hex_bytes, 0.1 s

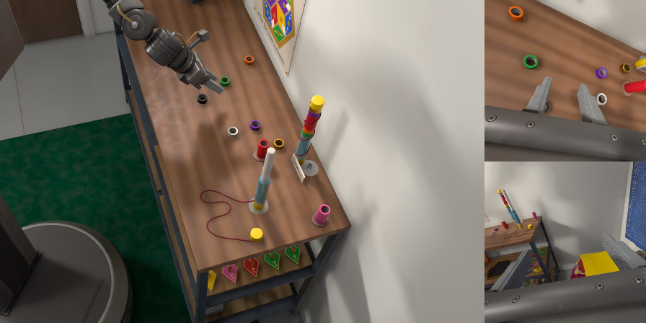R -304 1054 133, 95 13 29, 30 -2 -95, 110. L 21 1132 975, 65 75 12, 36 -17 -92, 42. Base. Camera 1218, 7 84 54, 100 -8 0

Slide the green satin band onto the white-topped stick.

80080080080080080000084C77086B8E47D979B9E3800800800
